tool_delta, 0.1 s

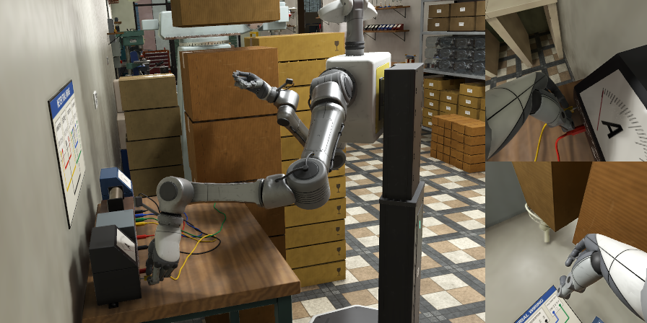R -34 196 1892, -75 -22 -63, -50 -45 74, 12, tips 16 31 122, 18 71 124, 7 47 80, -11 43 71. L -278 615 1152, -46 85 26, -26 -41 87, 0, tips 18 -40 122, 19 -62 124, 7 -48 69, -11 -46 62. Base. Camera 656, -2 27 96, 100 6 0

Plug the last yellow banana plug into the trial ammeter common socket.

R500500500500500500501t500500500i500500500m500500500r500500501 L502500500500500500501t501495498i501505498m500500499r500500500 B500500500
